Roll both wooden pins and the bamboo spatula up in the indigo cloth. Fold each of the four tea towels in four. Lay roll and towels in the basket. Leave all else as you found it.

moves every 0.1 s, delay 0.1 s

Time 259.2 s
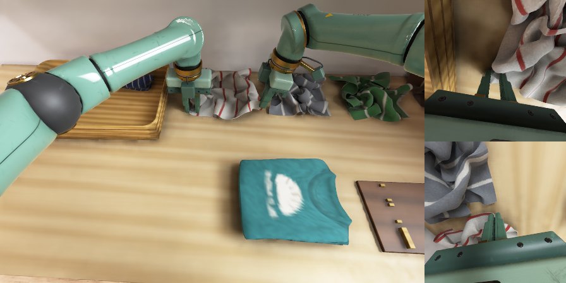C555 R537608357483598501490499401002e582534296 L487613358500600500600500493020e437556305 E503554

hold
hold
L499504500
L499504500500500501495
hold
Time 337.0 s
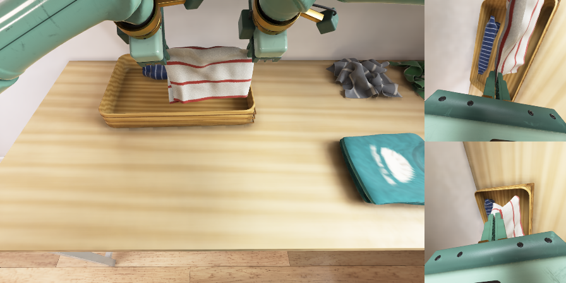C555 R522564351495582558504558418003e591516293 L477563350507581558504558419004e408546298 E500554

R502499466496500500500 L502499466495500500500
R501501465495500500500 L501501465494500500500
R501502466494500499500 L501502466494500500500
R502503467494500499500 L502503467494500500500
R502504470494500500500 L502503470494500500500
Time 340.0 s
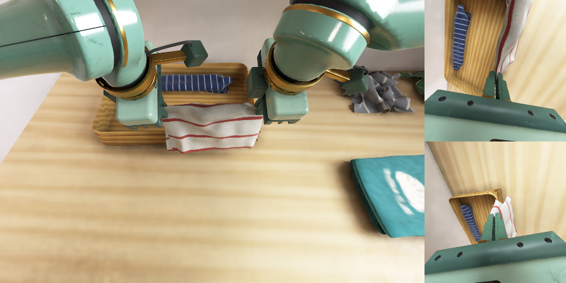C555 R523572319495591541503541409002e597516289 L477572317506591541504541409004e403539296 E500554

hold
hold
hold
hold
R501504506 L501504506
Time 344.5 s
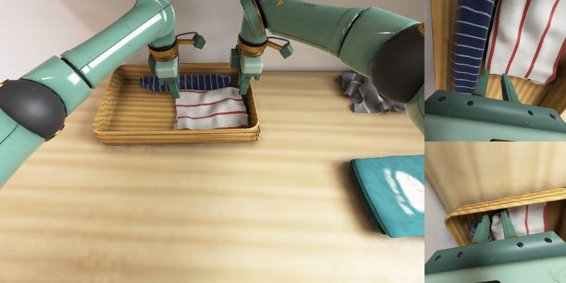C555 R522602369495599510503511401031e563538302 L476602367505599511504511401030e432556302 E500554

R502484498504500500500 L498484498504500500503
R502484494504500500500 L497483495504500500500
R503483490504501500505 L497482491504501500503
R505482485503501500500 L496481487503501500500
R505482482503501500500 L496482484503501500500
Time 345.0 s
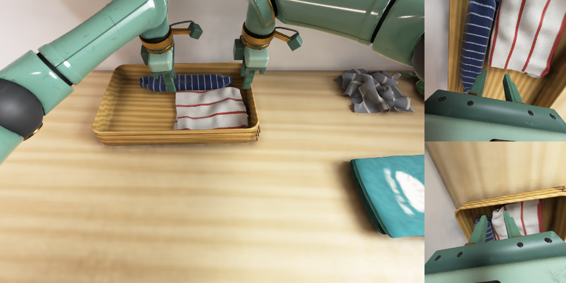C555 R524593366496598519502519402036e572532301 L474593364506598519503519402036e424555301 E500554

R503489488 L497489489
R501496495
hold
hold
R505500498500492499500 L502499498500495500500
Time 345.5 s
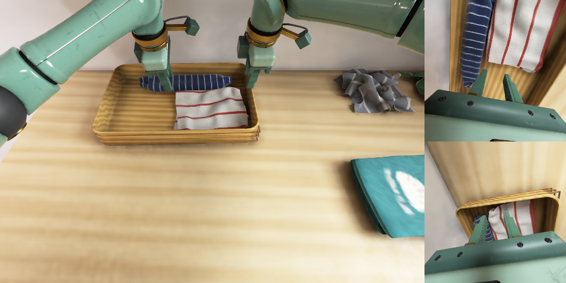C555 R525589362496598520502521402036e579529299 L473589361506598521503521402036e419553300 E500554

R511500498500485497500 L502500497500489499500
R514501498500483496500 L503500498500487498500
R513501498500483496500 L502500498499487498500
R513500498501483496500 L502500498499488498500
R514501497501483496500 L502500498500488498500
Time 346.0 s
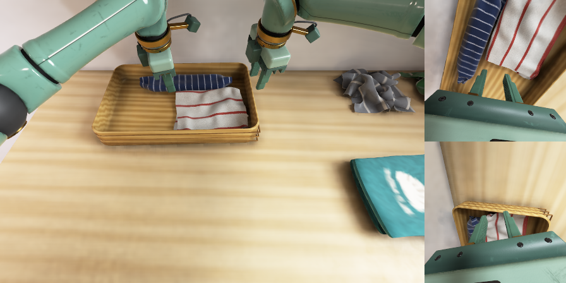C555 R531590361496598520530520407036e583528298 L474590360504598521523520405036e419553300 E500554

R514501497500484496500 L503500498500487498500
R513500498500483496500 L502500498500487498500
R513500498500483496500 L502500498500487498500
R513501498500483496500 L502500498500487497500
R513501498500483496500 L503500497499488497500
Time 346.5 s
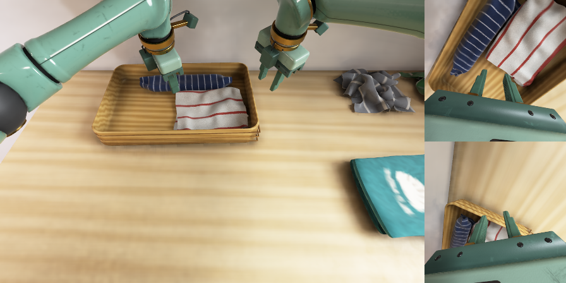C555 R538590360497598520560517422036e588526296 L476590359503598522547518414036e420552301 E500554

R513501497501483496500 L502500498499488498500
R513501497501483496500 L502500498500487498500
R514501498500484496500 L502500498500487498500
R513500498500484496500 L502500498500488498500
R513500498500483496500 L502500498500488498500
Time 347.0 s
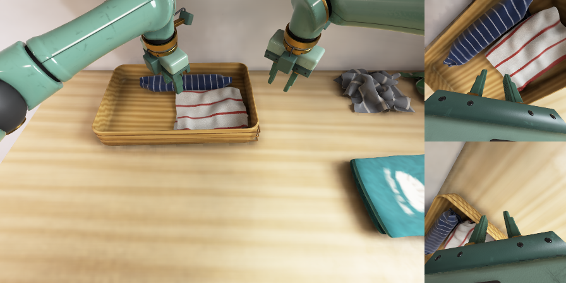C555 R546591359499598520583512446036e593525294 L477590359502598522567515427036e420551301 E500554

R514501498500483496500 L502500498499487498500
R513501498501483496500 L503500498499487498500
R513501498501483496500 L503500498500488498500
R512500498500485496500 L502500497500489498500
R508499498500491498500 L501500498500493499500
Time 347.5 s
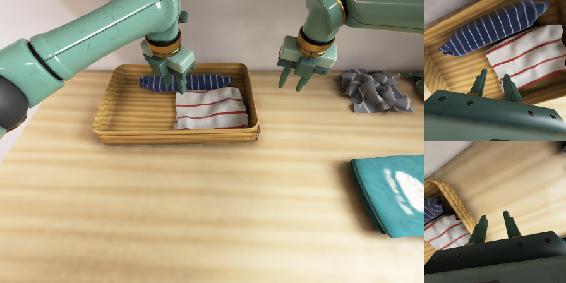C555 R553592358500598520597505476036e597524291 L478591358500598521583511446036e421550301 E500554

hold
hold
hold
B500498500
B500493500
B500486500
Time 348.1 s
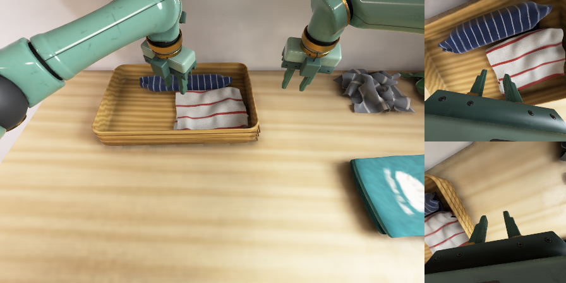C555 R555592358500598520598504481036e599524290 L478591358500598521585511449036e422550301 E500554

B500479500
B500472500
B500466500
B500459499
B500453499
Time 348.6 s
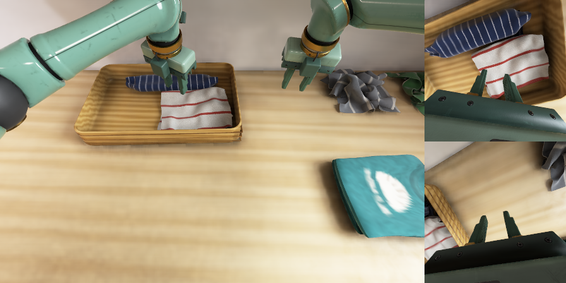C555 R555592358500598520598504481036e599524290 L478591358500598521585511449036e422550301 E500554

B500448500
B500445500
B500441499
B500438499
B500436500
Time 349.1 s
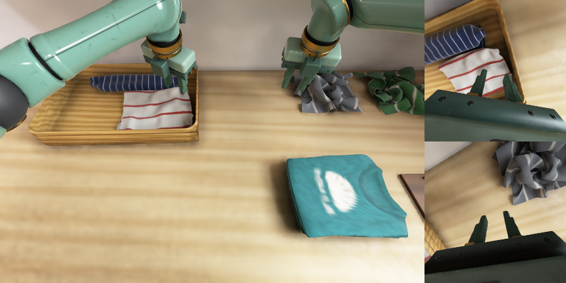C555 R555592358500598520598504481036e599524290 L478591358500598521585511449036e422550301 E500554

B500436499
B500435499
B500436500
B500437500
B499440499
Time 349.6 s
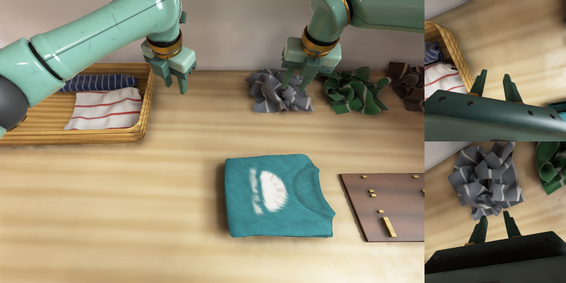C555 R554592358500598520598504481036e599524290 L478591358500598521585511449036e421550301 E500554

B499442499
B500447500
B500452500
R499500500 B500458499
B500463499
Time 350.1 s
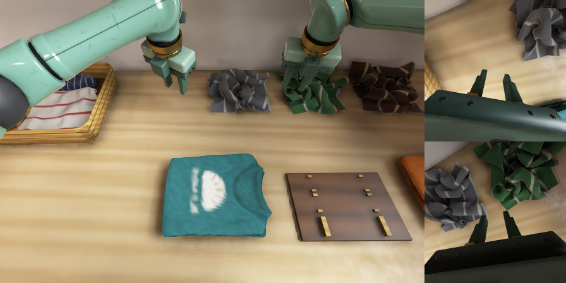C555 R554592358499598520598504481036e598524290 L478591358500598521585511449036e421550301 E500554

B500470500
B500477500
B500483500
B500491500
hold
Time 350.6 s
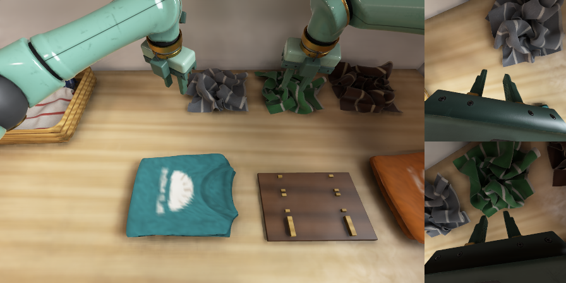C555 R554592358500598520598504481036e599524291 L478591358500598521585511449036e421550301 E500554

hold
hold
hold
R493501497499498500500 L505504499498494499500
R484503494497497499500 L508510498496487498500
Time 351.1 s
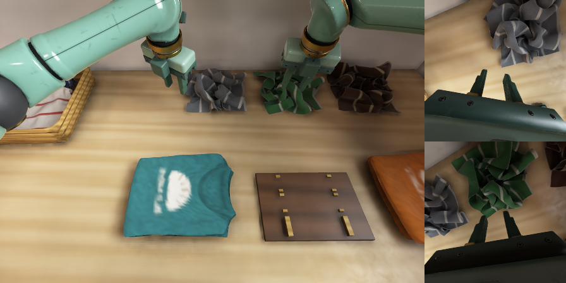C555 R554592358500598520598504481036e599524291 L478591358500598521585511449036e421550301 E500554

R482504494497497499500 L509513499495485498500
R483504495497496499500 L509513499495485498500
R484504495497496499500 L509513499495485498500
R485505495497496499500 L508514499495485498497
R486505496497496500500 L506515499495485498500
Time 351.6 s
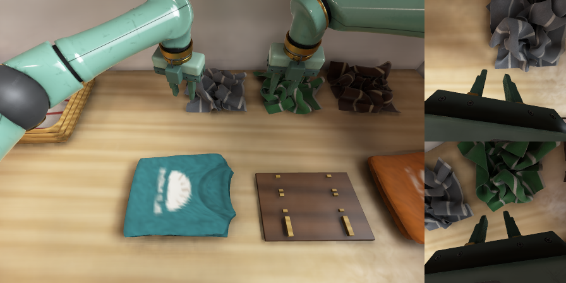C555 R545594356500599515599502488036e592525294 L483598357499599511596504473036e429551303 E500554

R486505497496497500500 L506515499496486498500
R486505498497496499500 L506516499496490499500
R486505498497495499500 L504517500497494500500
R487506498497496500500 L503518500497495500500
R489506499497496500500 L502517500497496500500
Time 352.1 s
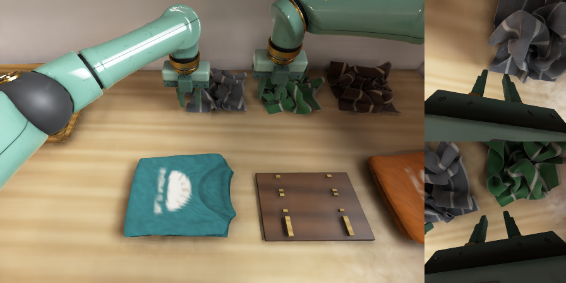C555 R537598354500600508600500495036e585526297 L486607357500600503600500495033e436554302 E500554

R494503499 L502510500
R498500499 L501503500500499500500
hold
hold
hold
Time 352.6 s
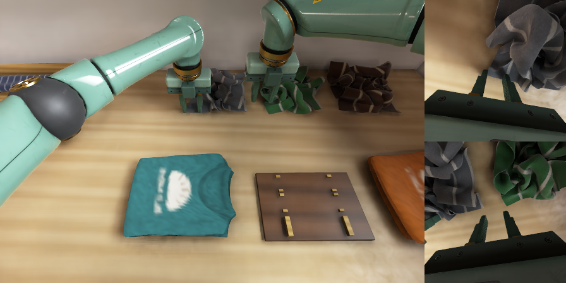C555 R534600354500600506600500499036e582528298 L487612358500600500600500499033e440556302 E500554

hold
hold
R501499500
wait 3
L500500499
L500501499
L500503499
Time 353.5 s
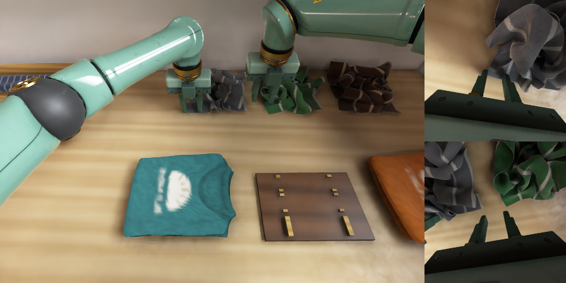C555 R535600354500600506600500499036e582528298 L487612358500600500600500499033e440556302 E500554

L500504499
hold
hold
L499504499500500500493
hold
L499503499
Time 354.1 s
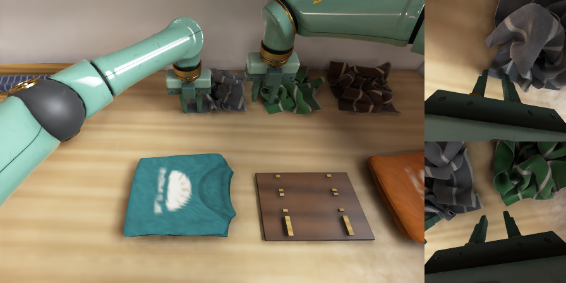C555 R535600354500600506600500499036e582528299 L487612358501600501600499499027e439556302 E500554

R500500500
L499503499499501501492
hold
hold
hold
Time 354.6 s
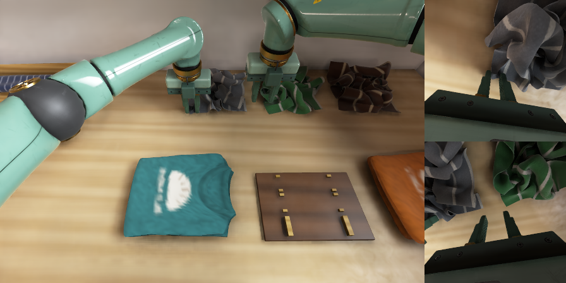C555 R535600354500600506600500499036e582528299 L487612358500600500600500499019e439556302 E500554

L500503500500500500492
hold
L499503499
hold
L499503499500500501494
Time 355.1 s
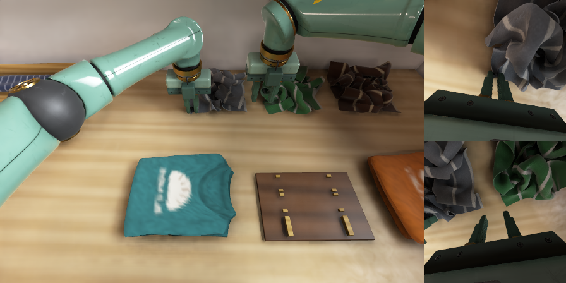C555 R535600354500600506600500499036e582528299 L487612358501600501600499498011e439556302 E500554

L499503499499500501494
hold
L500503499500500500500
hold
hold
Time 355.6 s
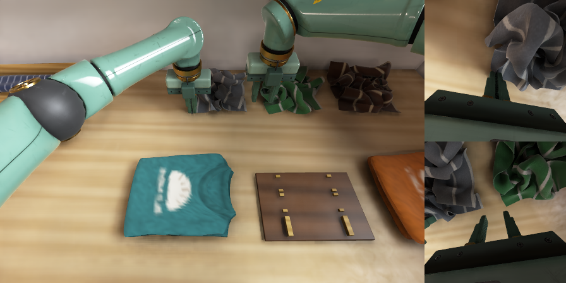C555 R535600354500600506600500499036e582528299 L487612358500600501600500499003e439556302 E500554

hold
hold
hold
hold
hold
hold
L500504499
hold
L499503499
hold
hold
hold
hold
hold
hold
L500504499
hold
L500503499
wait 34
R487508500498500500500 L492500499499500499500
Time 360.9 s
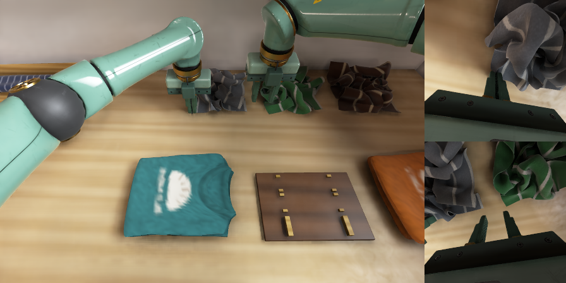C555 R535600354500600506600500499036e582528299 L487612358500600501600500499003e439556302 E500554

R474516501496500500500 L486497499499499497500
R473518502496500500500 L485495499500499497500
R480515502497500500500 L489493499500500497500
R488514502 L494494499500500497500
R492514502 L496497500500500498500
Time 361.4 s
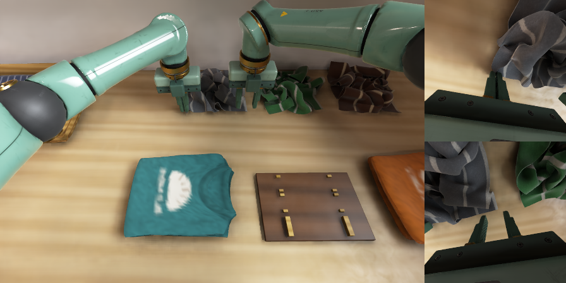C555 R524608355500600499600500499036e570534302 L481610357505600500600495499002e432556302 E500554

R495512503 L498498499500500498500
R497510502 L499498499500500498500
R499506501
hold
hold
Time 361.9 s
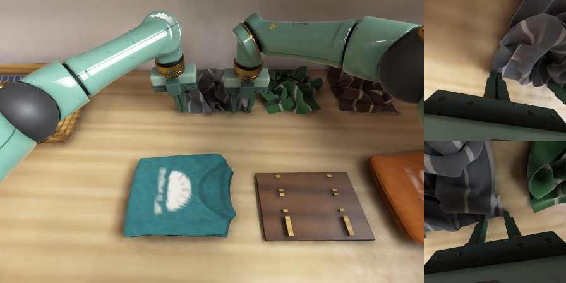C555 R522613357500600500600500499036e566538302 L480610357508600500600492499002e429557301 E500554

hold
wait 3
R500501500
R500502499
R500502499
R500502499500500500497
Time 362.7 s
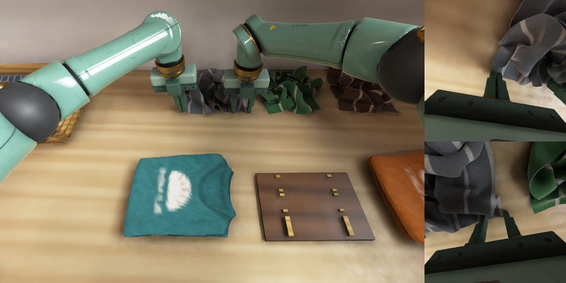C555 R522614357500600500600500499035e566538302 L480610357508600500600492499002e429557301 E500554

R500503499500500500490
hold
R501502499499500499494
hold
R500503499500500500497
